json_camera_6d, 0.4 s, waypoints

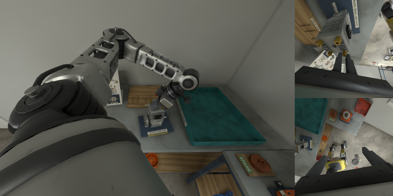R 370 54 -39, 0 74 67, 60 53 -59, 110. L 28 38 477, -55 48 68, -30 64 -70, 12. Base. Head 53 42. Camera 555, 0 -74 -67
{"right": {"position": [0.370, 0.054, -0.039], "rotation": [0.798, -0.405, 0.447, 0.603, 0.534, -0.592], "gripper": 0.110}, "left": {"position": [0.028, 0.038, 0.477], "rotation": [0.777, 0.595, 0.206, -0.304, 0.641, -0.704], "gripper": 0.012}, "base": [0.000, 0.000, 0.000], "head": [0.924, 0.734]}

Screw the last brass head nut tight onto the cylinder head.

{"right": {"position": [0.370, 0.054, -0.039], "rotation": [0.798, -0.405, 0.447, 0.603, 0.534, -0.592], "gripper": 0.110}, "left": {"position": [0.027, 0.039, 0.477], "rotation": [0.772, 0.600, 0.210, -0.304, 0.639, -0.706], "gripper": 0.027}, "base": [0.000, 0.000, 0.000], "head": [0.923, 0.734]}
